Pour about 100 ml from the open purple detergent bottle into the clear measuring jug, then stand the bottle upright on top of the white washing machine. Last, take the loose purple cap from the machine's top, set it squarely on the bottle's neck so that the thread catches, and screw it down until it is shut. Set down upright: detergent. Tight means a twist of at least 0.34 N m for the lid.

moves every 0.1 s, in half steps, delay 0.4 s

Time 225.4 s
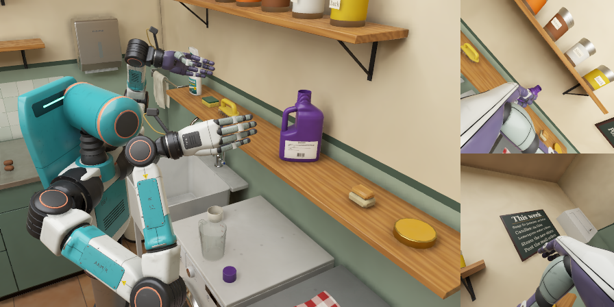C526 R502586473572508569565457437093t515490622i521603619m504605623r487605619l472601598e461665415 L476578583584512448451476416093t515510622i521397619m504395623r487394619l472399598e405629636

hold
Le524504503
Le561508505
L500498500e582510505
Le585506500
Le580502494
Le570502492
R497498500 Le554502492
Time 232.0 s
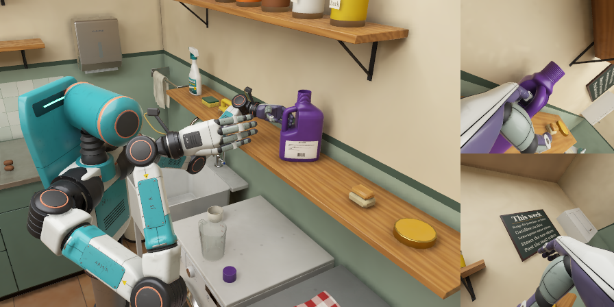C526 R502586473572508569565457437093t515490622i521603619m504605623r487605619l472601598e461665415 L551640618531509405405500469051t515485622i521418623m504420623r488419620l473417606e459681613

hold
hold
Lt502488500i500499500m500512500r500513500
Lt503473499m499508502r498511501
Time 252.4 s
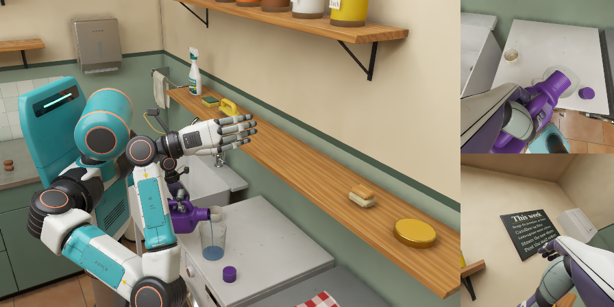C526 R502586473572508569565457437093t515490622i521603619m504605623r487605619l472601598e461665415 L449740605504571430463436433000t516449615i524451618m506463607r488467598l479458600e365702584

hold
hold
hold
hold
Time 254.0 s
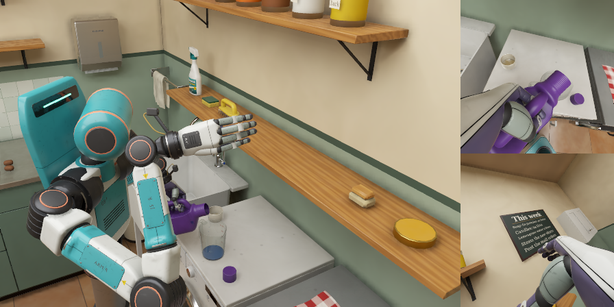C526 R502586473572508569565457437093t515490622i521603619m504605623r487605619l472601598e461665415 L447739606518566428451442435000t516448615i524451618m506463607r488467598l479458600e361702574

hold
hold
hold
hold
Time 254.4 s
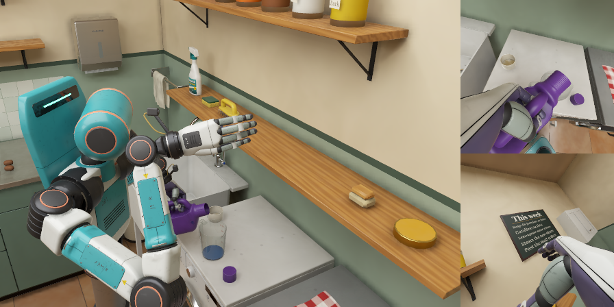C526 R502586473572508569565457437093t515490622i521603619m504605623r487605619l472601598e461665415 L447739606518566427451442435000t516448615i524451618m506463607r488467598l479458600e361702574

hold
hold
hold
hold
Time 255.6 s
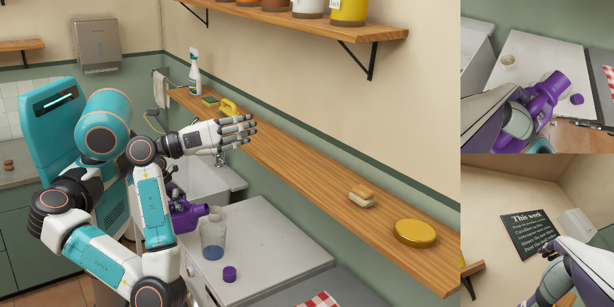C526 R502586473572508569565457437093t515490622i521603619m504605623r487605619l472601598e461665415 L447739606518566427451442435000t516448615i524451618m506463607r488467598l479458600e361702574

hold
hold
hold
hold
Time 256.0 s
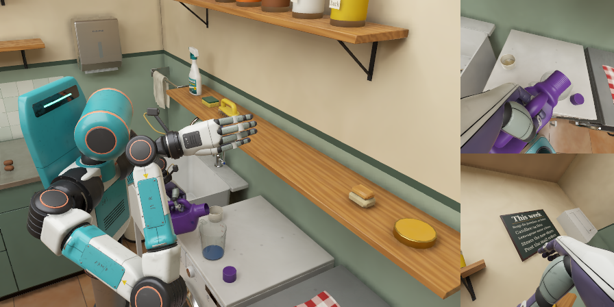C526 R502586473572508569565457437093t515490622i521603619m504605623r487605619l472601598e461665415 L447739606518566427451442435000t516448615i524451618m506463607r488467598l479458600e361702574

hold
hold
hold
hold
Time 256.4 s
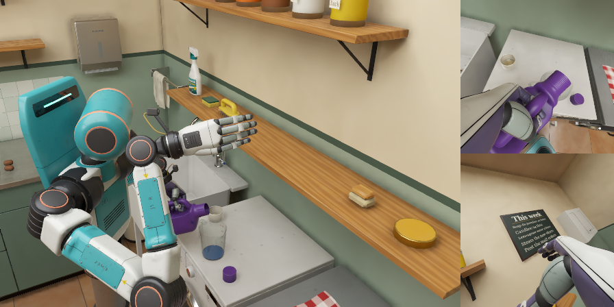C526 R502586473572508569565457437093t515490622i521603619m504605623r487605619l472601598e461665415 L447739606518566427451442435000t516448615i524451618m506463607r488467598l479458600e361702574

hold
hold
hold
hold
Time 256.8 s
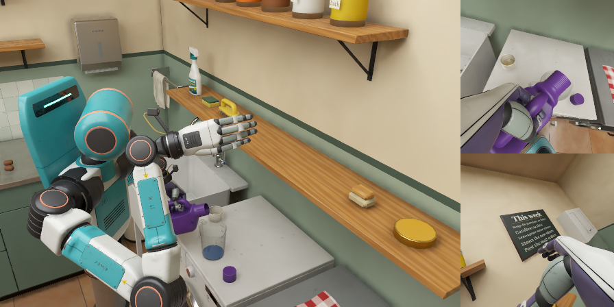C526 R502586473572508569565457437093t515490622i521603619m504605623r487605619l472601598e461665415 L447739606518566427451442435000t516448615i524451618m506463607r488467598l479458600e361702574

hold
hold
hold
hold
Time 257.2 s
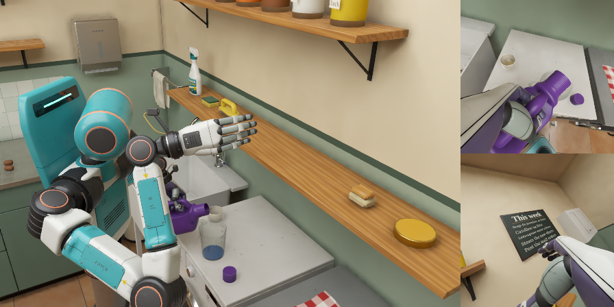C526 R502586473572508569565457437093t515490622i521603619m504605623r487605619l472601598e461665415 L447739606518566427451442435000t516448615i524451618m506463607r488467598l479458600e361702574

hold
hold
hold
hold
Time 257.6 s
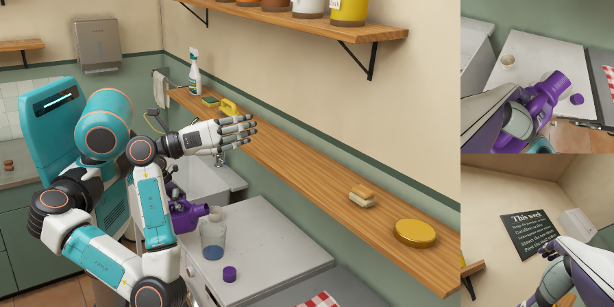C526 R502586473572508569565457437093t515490622i521603619m504605623r487605619l472601598e461665415 L447739606518566427451442435000t516448615i524451618m506463607r488467598l479458600e361702574

hold
hold
hold
hold
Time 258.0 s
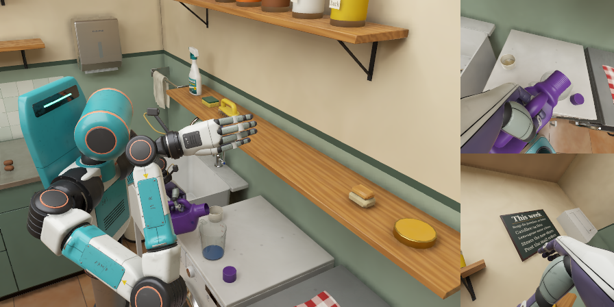C526 R502586473572508569565457437093t515490622i521603619m504605623r487605619l472601598e461665415 L447739606518566427451442435000t516448615i524451618m506463607r488467598l479458600e361702574

hold
hold
hold
hold
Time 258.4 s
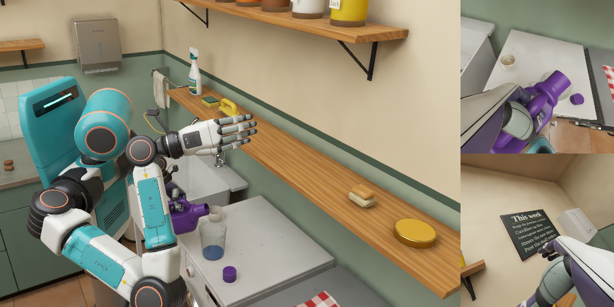C526 R502586473572508569565457437093t515490622i521603619m504605623r487605619l472601598e461665415 L447739606518566427451442435000t516448615i524451618m506463607r488467598l479458600e361702574

hold
hold
hold
hold
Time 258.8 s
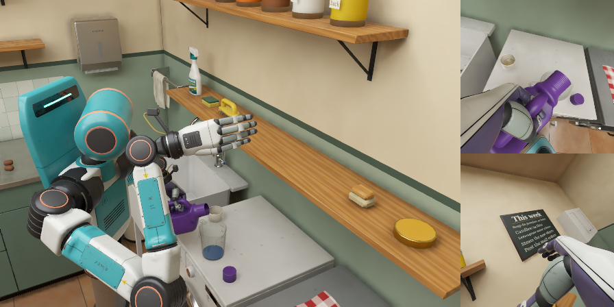C526 R502586473572508569565457437093t515490622i521603619m504605623r487605619l472601598e461665415 L447739606518566427451442435000t516448615i524451618m506463607r488467598l479458600e361702574

hold
hold
hold
hold
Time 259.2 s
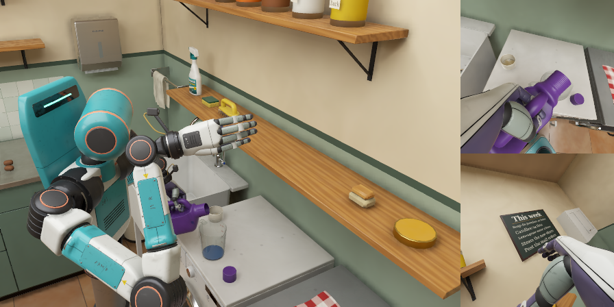C526 R502586473572508569565457437093t515490622i521603619m504605623r487605619l472601598e461665415 L447739606518566427451442435000t516448615i524451618m506463607r488467598l479458600e361702574

hold
hold
hold
hold
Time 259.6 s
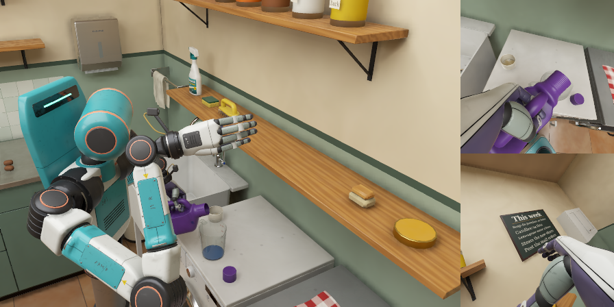C526 R502586473572508569565457437093t515490622i521603619m504605623r487605619l472601598e461665415 L447739606518566427451442435000t516448615i524451618m506463607r488467598l479458600e361702574

hold
hold
hold
hold
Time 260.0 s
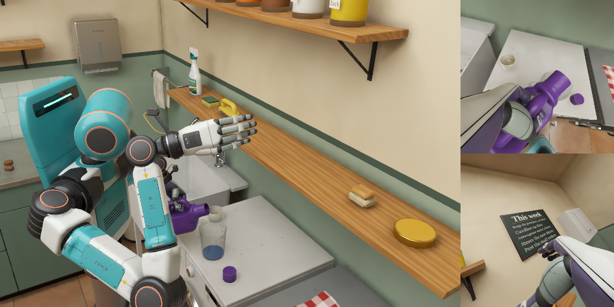C526 R502586473572508569565457437093t515490622i521603619m504605623r487605619l472601598e461665415 L447739606518566427451442435000t516448615i524451618m506463607r488467598l479458600e361702574

hold
hold
hold
hold
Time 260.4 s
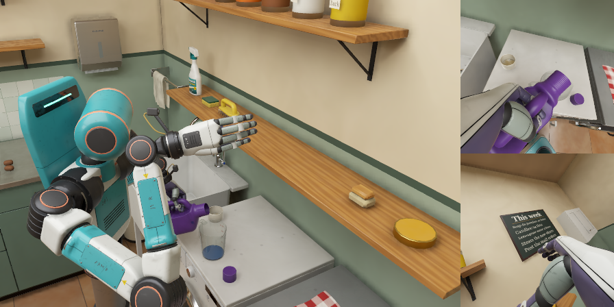C526 R502586473572508569565457437093t515490622i521603619m504605623r487605619l472601598e461665415 L447739606518566427451442435000t516448615i524451618m506463607r488467598l479458600e361702574

hold
hold
hold
hold
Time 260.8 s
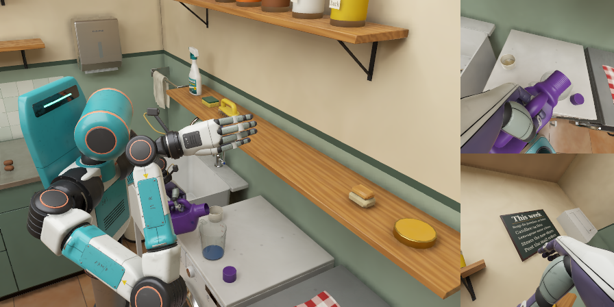C526 R502586473572508569565457437093t515490622i521603619m504605623r487605619l472601598e461665415 L447739606518566427451442435000t516448615i524451618m506463607r488467598l479458600e361702574

hold
hold
hold
L502492500504500513500
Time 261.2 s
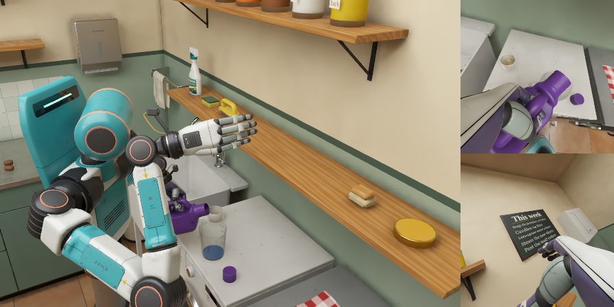C526 R502586473572508569565457437093t515490622i521603619m504605623r487605619l472601598e461665415 L447739606518566427451442435000t516448615i524451618m506463607r488467598l479458600e361702574

L504494499507500519500
L504494501509500522500
L504494501508500524500
L504494499506500523500
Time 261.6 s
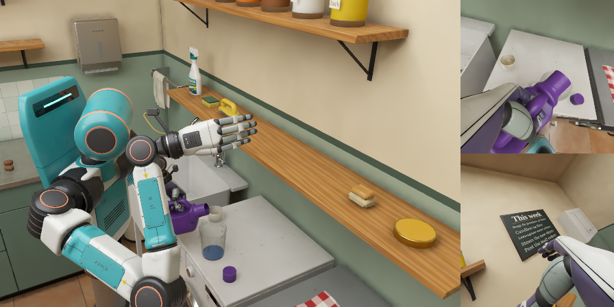C526 R502586473572508569565457437093t515490622i521603619m504605623r487605619l472601598e461665415 L447739606518566427451442435000t516448615i524451618m506463607r488467598l479458600e361702574

L506494501507500521500
L504492501508502515500
hold
hold
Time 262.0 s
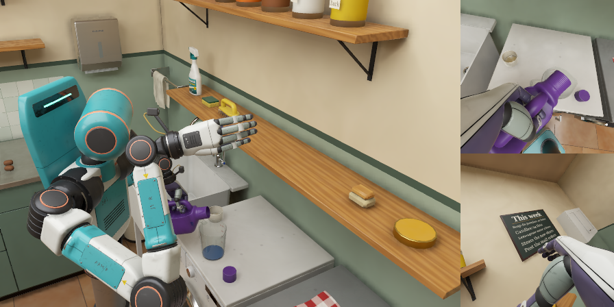C526 R502586473572508569565457437093t515490622i521603619m504605623r487605619l472601598e461665415 L448740605510569429459438434000t516448615i524451618m506463607r488467598l479458600e363702579

hold
hold
hold
hold
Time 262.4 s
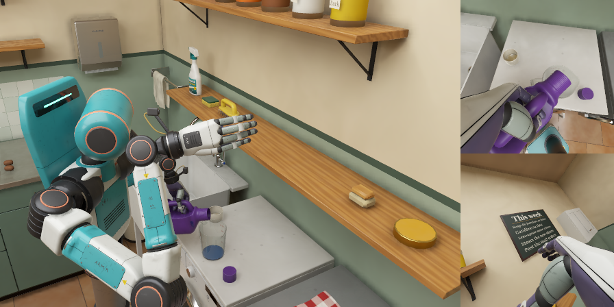C526 R502586473572508569565457437093t515490622i521603619m504605623r487605619l472601598e461665415 L449740605505571429461436433000t516448615i524451618m506463607r488467598l479458600e364702583

L498490502
L498490502505500509500
L500488502504500511500
L500486500506500511500
